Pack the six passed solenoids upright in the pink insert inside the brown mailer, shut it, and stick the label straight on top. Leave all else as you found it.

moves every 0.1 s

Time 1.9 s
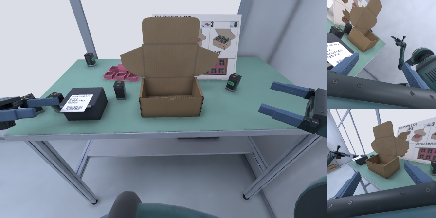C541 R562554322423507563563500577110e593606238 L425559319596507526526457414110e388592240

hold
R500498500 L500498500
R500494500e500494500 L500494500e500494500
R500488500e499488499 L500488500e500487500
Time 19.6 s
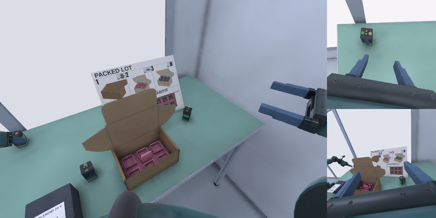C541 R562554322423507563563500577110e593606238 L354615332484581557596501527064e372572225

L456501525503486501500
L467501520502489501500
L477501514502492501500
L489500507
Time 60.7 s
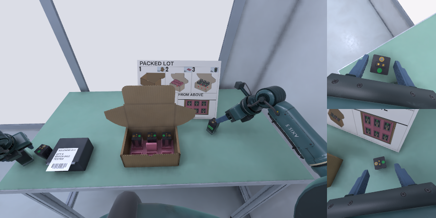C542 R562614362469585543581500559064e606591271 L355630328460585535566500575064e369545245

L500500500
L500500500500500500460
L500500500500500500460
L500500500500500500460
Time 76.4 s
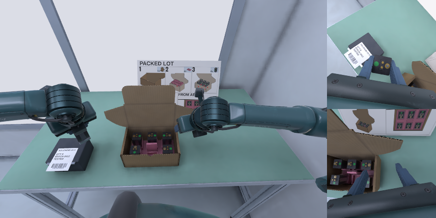C541 R519605340484584553596501528069e606559299 L426595331463584540574500567037e385532272

R546493522503481502500 L555504501500518500500e524502524
R546493521503482501500 L555506500500518500500e527502524
R547493522502482501500 L555507501499518500500
R547493522502481501500 L555507501499518499500
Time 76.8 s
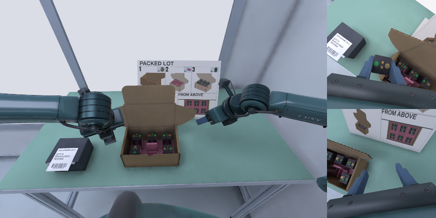C541 R542602350467582547583502556069e622548281 L452598331477584548591501542037e396533282

R544493521503481501500 L555507501500518499500
R541494520503482501500 L555507500500518499500e530504518
R536495519503482501500 L553507500500517500500e532503517
R530496517503481501500 L548506501500516500500e530503514
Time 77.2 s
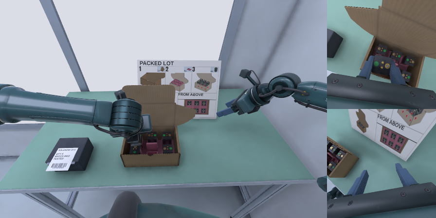C542 R560600359454580539565501576069e625545275 L476601332491585552599501516037e410535290

R523498515503481501500 L537504500500513499500
R518499514503481501500 L525503499500509499500
R512498513504481501500 L512501500
R506499511504481501500 L504500500
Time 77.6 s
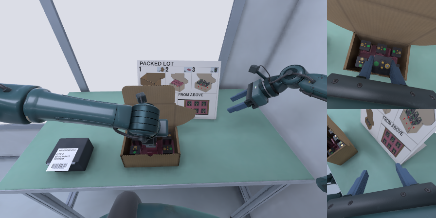C542 R568599365443577527541499591069e623547279 L488603332498585553600500503037e417537293

R501500510504482501500 L500499500
R497502510504482502500
R491503508504482502500
R485503507503482502500
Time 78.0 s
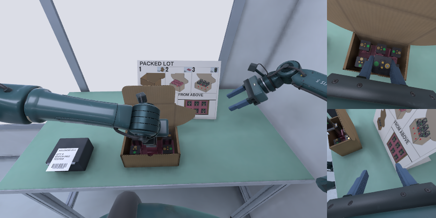C542 R567600369434574514515494599069e617551288 L488603332499585553600500503037e417537293

R480504506504482501500
R476505505504482502500
R471506503504483502500
R466506502504483502500
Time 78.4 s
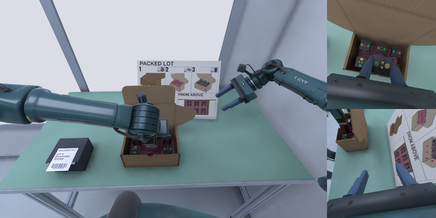C542 R558601371431572502492490599069e609556297 L488603332498585553600500503037e417537293

R460507501504482502500e474505523
R455507501504482502500
R452508500504483503500
R449509498504483503500
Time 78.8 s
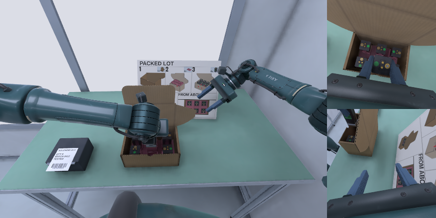C542 R541604372430570487466483593069e596558307 L488603332498585553600500503037e417537293

R450509497504484502500
R454508498504486502500
R463506498503489502500
R475504499502493502500
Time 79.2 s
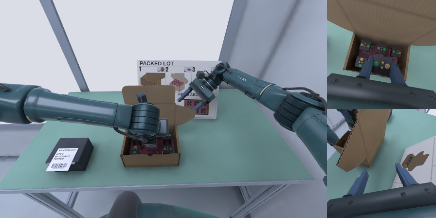C542 R519608371432568474445476580069e581561314 L488603332498585553600500503037e417537293

R488502500501496501500
hold
hold
hold
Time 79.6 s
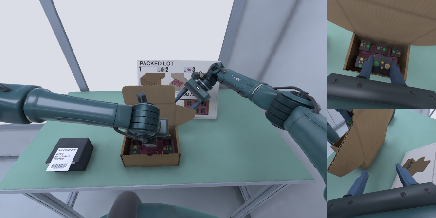C542 R515608371432568472443475578069e578561315 L488603332498585553600500503037e417537293

hold
L500509498
L499520497
L499530497
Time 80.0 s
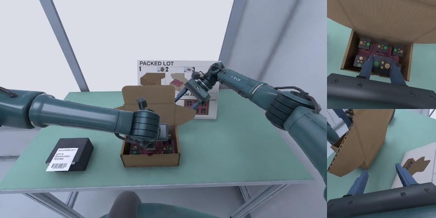C541 R516608371432568472443475578069e578561315 L487607331498585553600500503037e417539293

L500534497
L500533497e506517501
L500528499
L500522500
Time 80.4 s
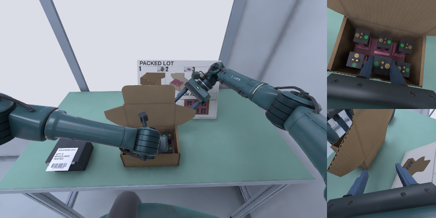C542 R516608371432568472443475578069e578561315 L487622330498585553600500503037e419547293

L500517499
L500513499
L500511499
L500507500
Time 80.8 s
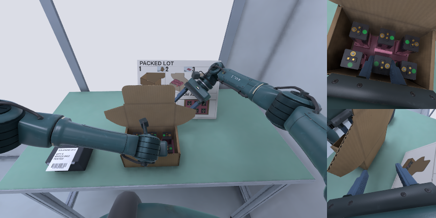C542 R516608371432568472443475578069e578561315 L487628330498585553600500503037e420551293

hold
hold
hold
L500499500500500500510
L500499500500500500505
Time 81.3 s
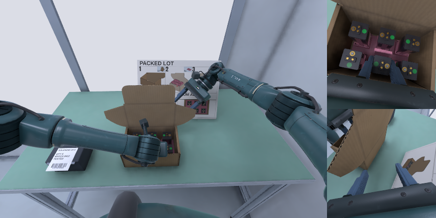C542 R516608371432568472443475578069e578561315 L487628330498585553600500503043e420552293

hold
hold
hold
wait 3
L500495500
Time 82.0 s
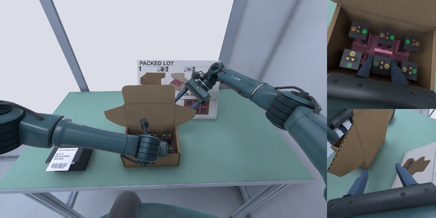C541 R516608371432568472443475578069e578561315 L487628330498585553600500503042e420552293

L500486500
L500473500
L499462500e496474501
L492460503499501498460
